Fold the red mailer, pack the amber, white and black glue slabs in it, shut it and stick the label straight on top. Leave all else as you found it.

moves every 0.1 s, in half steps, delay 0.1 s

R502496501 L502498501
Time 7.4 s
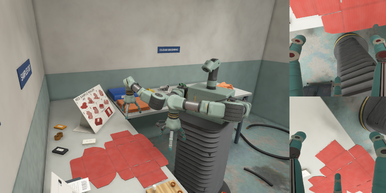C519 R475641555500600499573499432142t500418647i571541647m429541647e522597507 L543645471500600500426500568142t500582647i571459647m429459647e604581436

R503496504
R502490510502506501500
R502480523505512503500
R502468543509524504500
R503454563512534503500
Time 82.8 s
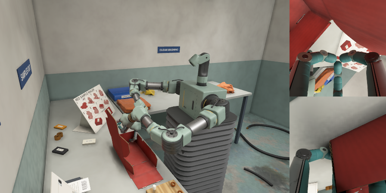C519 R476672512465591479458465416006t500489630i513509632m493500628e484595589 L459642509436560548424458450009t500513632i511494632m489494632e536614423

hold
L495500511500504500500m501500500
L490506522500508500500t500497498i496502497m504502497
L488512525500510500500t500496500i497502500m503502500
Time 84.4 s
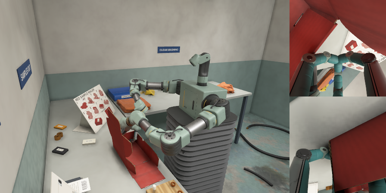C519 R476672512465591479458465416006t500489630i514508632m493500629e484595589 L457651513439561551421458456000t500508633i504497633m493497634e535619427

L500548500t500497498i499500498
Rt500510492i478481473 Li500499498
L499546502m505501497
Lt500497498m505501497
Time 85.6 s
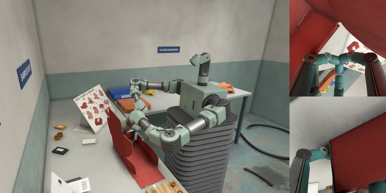C519 R476672512465591480458465416006t500490630i514507633m493501629e484595589 L457652513441563550420458457000t500510633i502498632m490499633e534617427

L500498500509498504500m503500498
L501468498508496506500t500499499i503496499
L504442497508494506500m503501498
R503494508500500500500t500509493i478483472m514508495 L509430504506498507500i501497500m502500499
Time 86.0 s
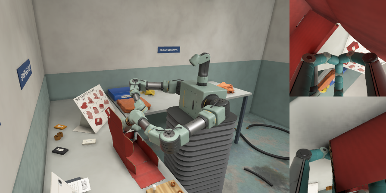C519 R476672512466592479458465416006t500490630i514507632m493501629e484595589 L457651513441563550420459456001t500509632i505496631m491498632e534617427

R502494523500504500500t500511491i477488480m515495486 L515440514505502504500t500503500i502497501m499499500
R498496537500508500500t500508494i481491485m511497491 L517460521503508504500t500506501i506496502m495497501
R493498543500510500500t500506495i483492487m509498492 L516472527502510501500
R492500545500512500500 L514476527500510500500t500506501i506498501m494496501e489480510
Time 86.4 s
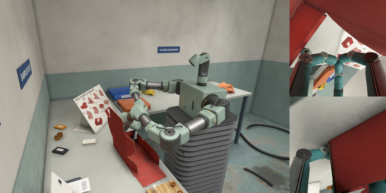C519 R476672515465592480457465417006t500490630i514507632m493501629e484594591 L458642514439560552421458455005t500512632i507492632m490497632e533613426

R493498543500510500500i483491487 L516478527500510500500t500503500m497497500e489478510
R497498534500508500500t500505496i485492488m507499494 L526482506498508499500i503500500e502482492
R499496520t500504497i487492490m506500495 L543488474497506496500t500501500i502500500m499498500e520486467
Rt500502499i493496496m503500498 L557492445495504496500e538488443
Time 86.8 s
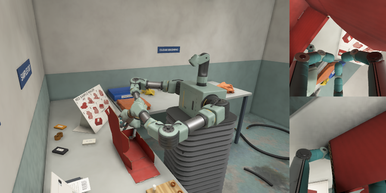C519 R474672522464592482452465420006t500489630i514508632m493501628e485594598 L461638518442560555418459460016t500517633i513491633m486493632e532610427

Rt500499500i500500501m500500501 L563496428494504493500t500501500i502500500m499499500e547486434
Rt500498500i501501500m499501500 L564498422494504493500m499499500e552484434
Rt500500499i499500500m501500500 L562498421493504492500t500501500
R502494501t500499500i500500499m499501500 L559496422493502492500t500501500i501500500m499499500
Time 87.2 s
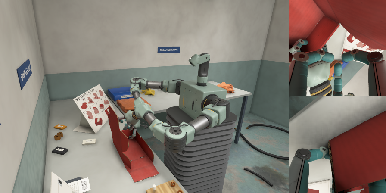C519 R474672523464592482451465420008t500488630i515508634m493500629e485594598 L470638508445564554416460463019t500518633i515491633m485492632e539608417

L558496421493502492500
R502494501t500493502i506503499m490507502 L554496419493504492500t500501500i502500500m499499500
Rt500494502i504503499m490509503 L553496417493504492500i501500500
R502492501t500491502i508505499m487511503 L549498415494504490500t500502500i502499500m498498500
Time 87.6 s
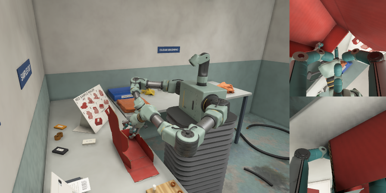C519 R474672523464592482451465420012t500486630i516509633m491502629e485594599 L479638495449568552414462465021t500519633i516491633m484491632e549604406

R502488501t500497501i500501500m495505502 L549498415494502490500t500501500i500499500m500499500
R505472503t500493501i503502500m494504501 L547498416494502490500t500503500i503498500m498498500
R509448504t500498501i499499501m499501501 L545496415491504491500t500501500i501500500m499500500e566474458
R514422507t500494500i503502500m496503500 L543496414491504491500t500503500i503498500m497498500
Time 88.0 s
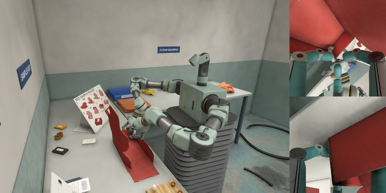C519 R474670523464592482451465420029t500479632i521512632m480511632e486593599 L488638480453573551412466468024t500520633i517490633m483490633e561602398

R518404509t500496500m497502500 L541496413491504491500t500501500i501500500m499500500
R520400505m497502500 L540498412493502492500t500503500i503498500m497498500
R520404496500502500500 L538504412493502492500t500501500i501500500m499500500
R516426476497504492500 L530512410493502492500t500503500i503498500m497498500
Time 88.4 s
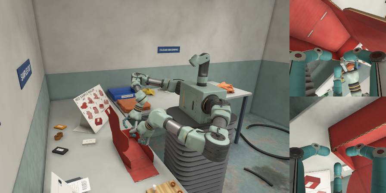C519 R477656524464591482451465420038t500473633i523514632m477513632e487583601 L494638465458577548410468472029t500523632i519489633m481489633e572598391

R511452450492510479500e493492472 L521522410493504492500t500501500i501500500m499500500
R501478428488514465500e486522456 L509532411493504492500t500503500i503498500m497498500
R495492413484516459500 L500542416493502492500t500501500i500500499m499500500
R488506410482516458500 L489550426493502492500t500503500i503498500m497498500
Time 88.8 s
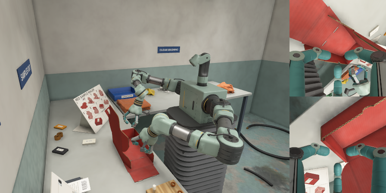C519 R479646517472594480444467424039t500473633i524514632m476514632e487579597 L499641450462581546408471474034t500525632i522488633m479488633e582598388

R482520412482516458500 L476558438493502492500t500501500i500499500m500499500
R478538421483516461500 L464564454491502491500t500503500i503498500m497498500
R476556433483516461500 L450568470491502491500t500501500i501500500m499500500
R482578454485514466500 L442570483491502491500t500503500i503498500m497499500
